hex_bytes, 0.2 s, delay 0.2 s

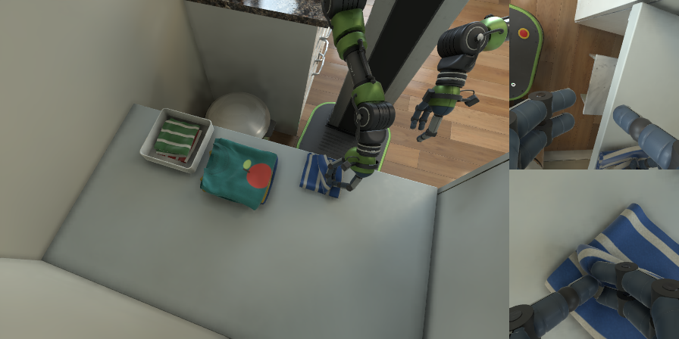R 205 799 274, -49 84 -23, -52 -7 85, 0, tips 0 -5 141, 12 6 144, -12 7 144. L 440 697 390, -6 96 -27, -18 -28 -94, 32, tips 0 25 146, 12 -24 147, -12 -24 147. Base. Camera 831, -5 93 37, 100 5 0

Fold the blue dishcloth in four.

84580C7D2859763804FFF800800800800800800800800800800800800800800800BF5800800800800800800800800800800800800
